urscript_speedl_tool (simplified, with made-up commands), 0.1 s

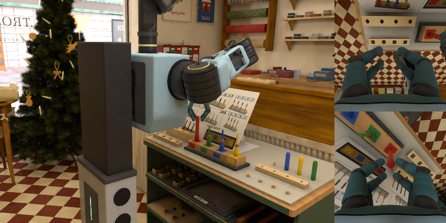R 146 323 1280, 0 100 0, -98 0 18, 22, tips 18 -19 131, 19 19 131, -19 16 130, -19 -16 130. L 19 287 1378, 0 100 -1, 61 -1 -79, 30, tips 18 23 131, 19 -23 131, -19 -23 131, -19 23 131. Base. Camera 481, 0 23 97, 100 -1 0

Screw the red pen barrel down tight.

right: speedl(in_tool([0.003, 0.041, 0.002, 0.00, 0.00, -2.16]), a=5)
right: rq_move(202)
right: set_thumb([0.000, 0.000, 0.000])
right: set_index([0.000, 0.000, 0.000])
right: set_middle([0.000, 0.009, 0.003])
right: set_ring([0.000, 0.000, 0.000])
left: speedl(in_tool([0.000, 0.000, 0.000, 0.00, 0.00, 0.00]), a=5)
left: rq_move(186)
left: set_thumb([0.000, 0.000, 0.000])
left: set_index([0.000, 0.000, 0.000])
left: set_middle([0.000, 0.000, 0.000])
left: set_ring([0.000, 0.000, 0.000])
set_base([0.000, 0.000, 0.00])
